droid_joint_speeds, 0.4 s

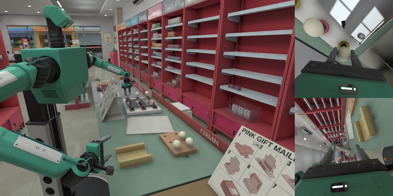R joints 58 86 -101 105 3 56 -46, 412 -350 183, 22 96 -16, 0 -16 -99, 74. L joints 98 107 -124 90 88 -63 -55, 285 748 95, 1 -1 -100, -61 -79 0, 44. Torso joints 752. Base. Camera 647 -1004 618, -8 95 -30, 100 8 -2

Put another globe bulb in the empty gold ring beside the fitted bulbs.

[0.00, 0.00, 0.00, 0.00, 0.00, 0.00, 0.00, 0.33, 0.02, -0.01, -0.02, -0.02, 0.02, -0.01, -1.90, 0.64, 0.001, 0.000, 0.000, 0.000]
